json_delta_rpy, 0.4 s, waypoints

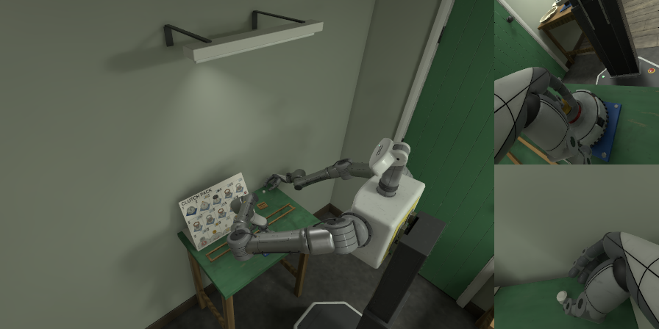R 813 -233 33, 26 76 -60, 94 -33 -1, 32, tips 15 27 134, 26 75 135, 7 75 135, -11 44 71. L 540 148 93, -1 0 -100, 79 61 0, 43, tips 12 -11 130, 18 -93 131, 7 -47 79, -11 -43 70. Camera -148 935 1377, 56 -56 -61, -71 -70 -1

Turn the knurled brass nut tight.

{"right": {"position": {"x": 1.3, "y": -1.0, "z": -0.8}, "rotation": {"roll": -0.1, "pitch": 0.0, "yaw": -0.1}, "thumb": {"thumb_x": -0.2, "thumb_y": 0.1, "thumb_z": 0.1}, "index": {"index_x": 0.0, "index_y": -0.3, "index_z": -0.3}, "middle": {"middle_x": 0.0, "middle_y": -0.3, "middle_z": -0.1}, "ring": {"ring_x": 0.0, "ring_y": -0.3, "ring_z": -0.1}}, "left": {"position": {"x": 21.1, "y": 2.8, "z": -1.5}, "rotation": {"roll": 0.1, "pitch": -0.4, "yaw": 18.7}, "grip": 0.38, "thumb": {"thumb_x": 0.0, "thumb_y": -1.0, "thumb_z": -0.6}, "index": {"index_x": -1.4, "index_y": 4.4, "index_z": -0.3}, "middle": {"middle_x": 0.0, "middle_y": 0.0, "middle_z": 0.1}, "ring": {"ring_x": 0.0, "ring_y": -0.1, "ring_z": 0.5}}}
